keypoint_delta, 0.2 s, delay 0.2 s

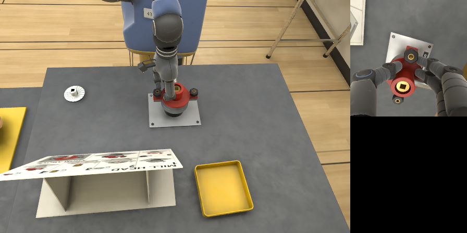R 11 637 482, 0 100 -1, -30 1 96, 29, tips 0 -26 176, 15 26 178, -15 26 178. Base. Camera 763, 6 86 51, 100 -7 0

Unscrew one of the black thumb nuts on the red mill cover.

R475497494502500496500500505t500499501i500498500m500500500
